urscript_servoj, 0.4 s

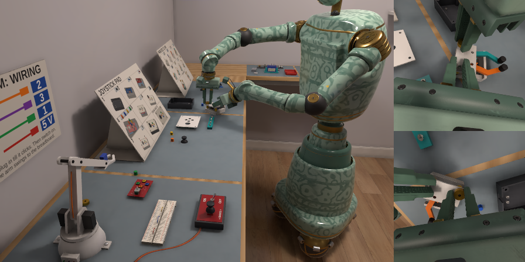R joints 97 17 -106 56 -110 89 -50, 625 -155 857, 2 -1 -100, 89 -45 2, 20. L joints 58 10 -63 77 -138 43 -20, 596 -105 856, 43 -73 -53, -86 -50 -1, 12. Torso joints 282. Base. Camera 1043 1229 1372, -23 -88 -43, -97 26 -1
servoj([1.6903, 0.2960, -1.8444, 0.9833, -1.9197, 1.5459, -0.8711]) # right
rq_move(210) # right
servoj([1.0127, 0.1758, -1.0965, 1.3396, -2.4085, 0.7440, -0.3446]) # left
rq_move(226) # left
set_torso([0.282])
set_base([0.000, 0.000, 0.0000])

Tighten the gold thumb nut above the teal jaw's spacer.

servoj([1.6850, 0.2966, -1.8326, 0.9799, -1.9300, 1.5526, -0.7019]) # right
rq_move(255) # right
servoj([1.0130, 0.1704, -1.1050, 1.3205, -2.4071, 0.7508, -0.3490]) # left
set_base([0.000, 0.000, -0.0001])
